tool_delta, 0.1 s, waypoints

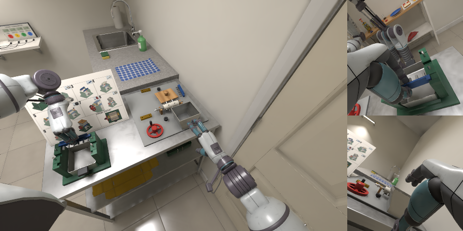R 100 565 363, -33 64 69, -27 -77 58, 119, tips 21 -13 152, 30 129 154, 6 129 155. L -441 535 335, 4 100 -6, -55 8 83, 2, tips 22 -41 153, 25 -72 155, 9 -56 78. Base. Camera 1546, 0 75 66, 100 0 0

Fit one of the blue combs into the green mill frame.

R500500500501500501500t500500500i500500500m500501500 L500501500500500500511t500507500i498490499m500502504 B500500500
